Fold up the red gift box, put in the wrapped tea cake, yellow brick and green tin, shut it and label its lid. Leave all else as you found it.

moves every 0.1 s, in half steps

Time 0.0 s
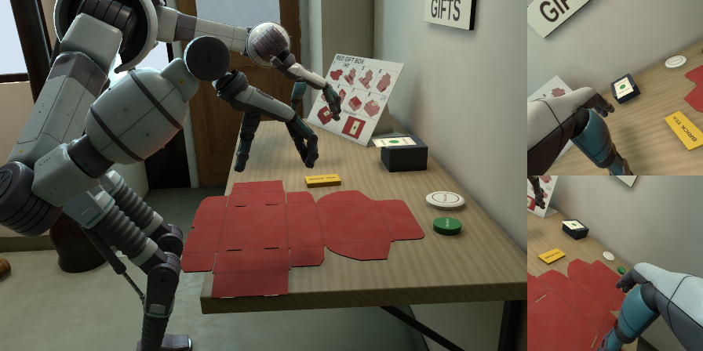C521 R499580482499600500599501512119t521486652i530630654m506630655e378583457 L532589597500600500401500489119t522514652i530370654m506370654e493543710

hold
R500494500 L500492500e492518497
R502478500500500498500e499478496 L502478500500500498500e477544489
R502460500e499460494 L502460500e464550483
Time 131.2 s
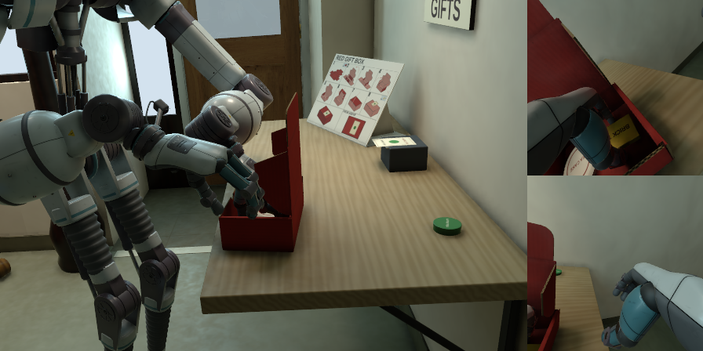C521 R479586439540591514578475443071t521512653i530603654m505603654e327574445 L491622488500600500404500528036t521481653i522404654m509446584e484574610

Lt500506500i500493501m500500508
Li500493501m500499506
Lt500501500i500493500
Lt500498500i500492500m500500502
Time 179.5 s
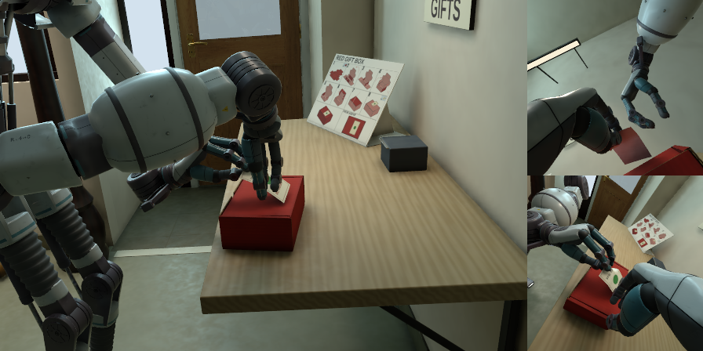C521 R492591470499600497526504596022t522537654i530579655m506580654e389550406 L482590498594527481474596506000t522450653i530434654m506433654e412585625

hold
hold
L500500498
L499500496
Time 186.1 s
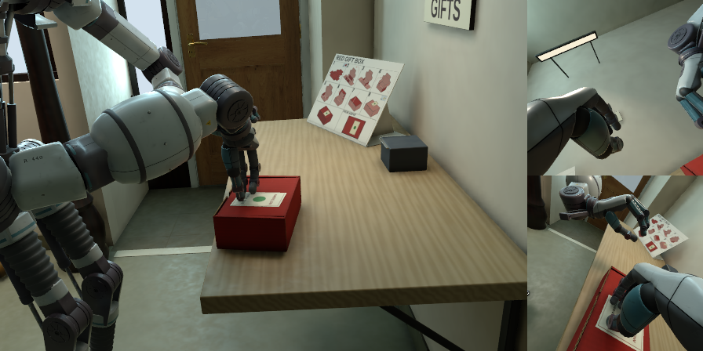C521 R480602498499600496528504596022t521537653i530579655m506579654e386561414 L485579554593527477474596507015t521459654i530424655m506424655e406555677

R573490482
R579508485
R568514487
R542522492
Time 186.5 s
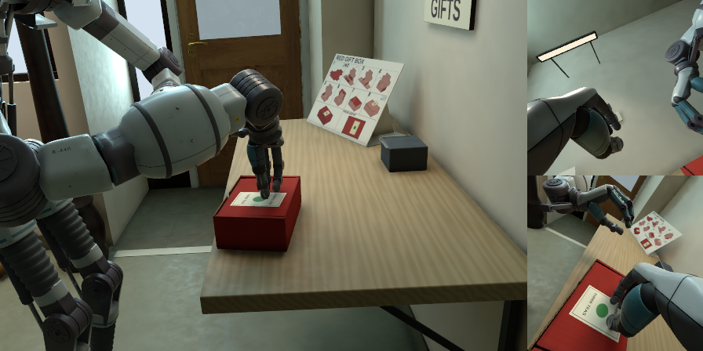C521 R495602495498600497528503596022t521537653i530579654m506579654e396559419 L486579553594527477474596507015t521459654i530424655m506424655e406555676

R517522494
R500494498
R493458491
R478440467
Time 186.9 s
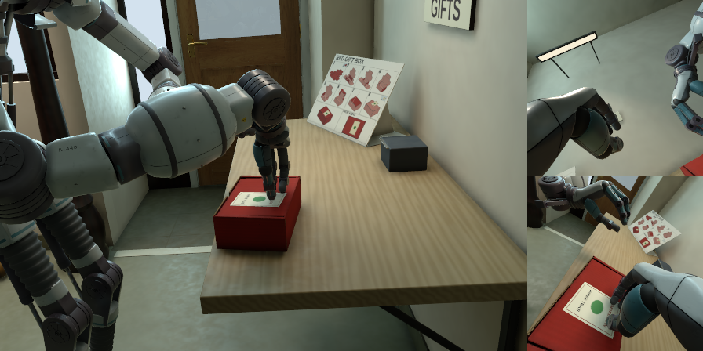C521 R497600493499600497528503596022t521537653i530579654m506579654e398558419 L485579553594527477474596507015t521459654i530424655m506424655e406555676

R460446440
R443462415e439470429
R437468404
R437470398
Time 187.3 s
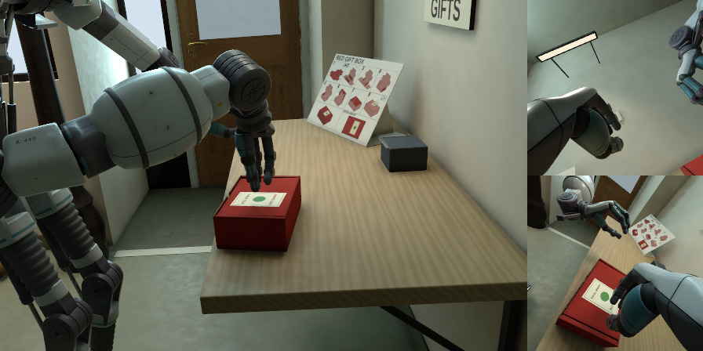C521 R487590478500600496528504596022t521537653i530579654m506579654e387552406 L485579553593527477474596507015t521459654i530424655m506424655e406555676

R437474400
R439472401
R442474407
R462484438
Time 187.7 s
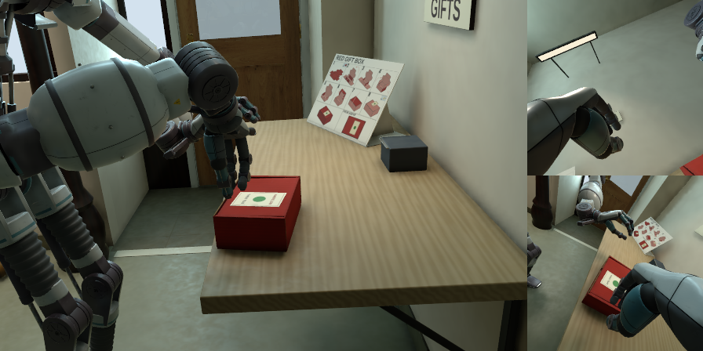C521 R475583459500600496528504596022t521537653i530579654m506579654e372544393 L485579553593527477474596507015t521459654i530424655m506424655e406555676

R483496475
hold
R502502502500502502500
hold
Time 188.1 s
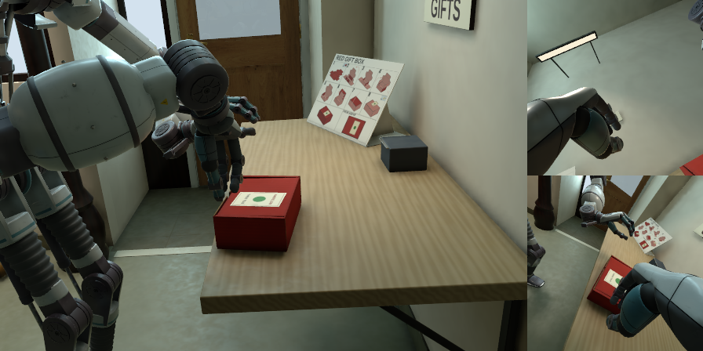C521 R473583456499600496528504596022t521537653i530579654m506579654e369543392 L485580554593527477474596507015t521459654i530424655m506424655e406555676

hold
hold
hold
L498502502
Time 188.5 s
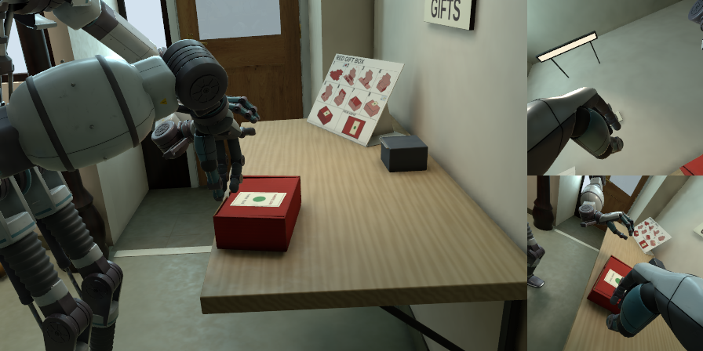C521 R473583455499600496528504596022t521537653i530579654m506579654e369543392 L485579553594527477474596507015t521459654i530424655m506424655e406555676

R500504500 L496500501
L496498501
hold
hold
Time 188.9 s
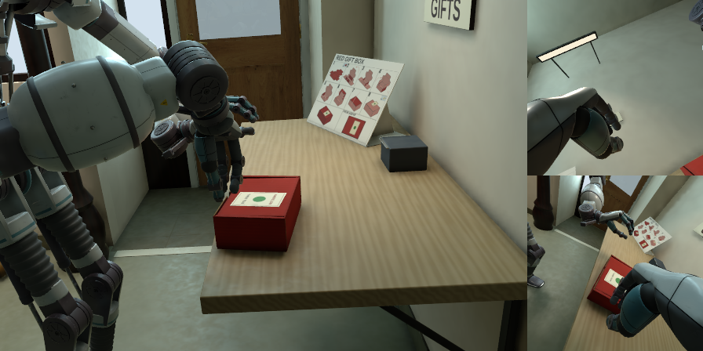C521 R473583456499600496528504596022t521537653i530579654m506579654e369543392 L485579554593527477474596507015t521459654i530424655m506424655e406555676

hold
hold
hold
hold
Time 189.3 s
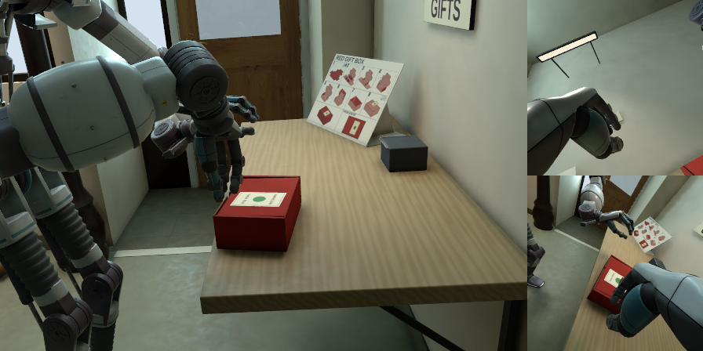C521 R473583456499600496528504596022t521537653i530579654m506579654e369543392 L485579554593527477474596507015t521459654i530424655m506424655e406555676

hold
hold
hold
hold
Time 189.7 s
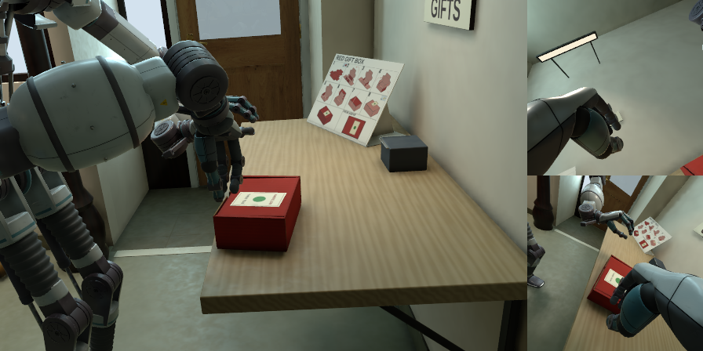C521 R473583455499600496528504596022t521537653i530579654m506579654e369543392 L485579554593527477474596507015t521459654i530424655m506424655e406555676

done
